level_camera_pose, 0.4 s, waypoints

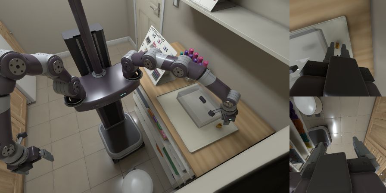R -480 698 158, 0 100 0, -86 0 -51, 94. L 468 751 406, 29 96 -1, -3 0 -100, 24. Base. Camera 840, 0 79 62, 100 0 0
R380674290500600500414500449094 L617688352529596499497500400024 B500500500

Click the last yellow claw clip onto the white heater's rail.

L617689351529596499496500400025 B501500500
